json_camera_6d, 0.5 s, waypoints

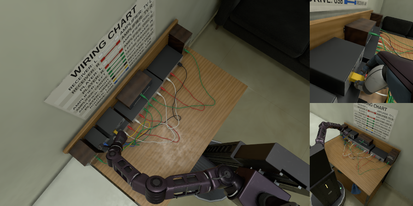R -220 173 1109, -39 -9 92, 61 -77 19, 3, tips 11 29 104, 13 51 105, 6 37 58, -8 33 52, -17 33 47. Base. Camera 1240, 0 -24 -97
{"arm": {"position": [-0.220, 0.173, 1.109], "rotation": [-0.689, -0.634, -0.352, 0.612, -0.769, 0.186], "gripper": 0.003, "thumb": [0.011, 0.029, 0.104], "index": [0.013, 0.051, 0.105], "middle": [0.006, 0.037, 0.058], "ring": [-0.008, 0.033, 0.052], "little": [-0.017, 0.033, 0.047]}, "base": [0.000, 0.000, 0.000]}

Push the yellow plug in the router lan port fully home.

{"arm": {"position": [-0.227, 0.173, 1.110], "rotation": [-0.691, -0.629, -0.357, 0.606, -0.773, 0.189], "gripper": 0.000, "thumb": [0.015, 0.049, 0.095], "index": [0.017, 0.029, 0.095], "middle": [0.006, 0.037, 0.053], "ring": [-0.008, 0.033, 0.049], "little": [-0.018, 0.034, 0.044]}, "base": [0.000, 0.000, 0.000]}
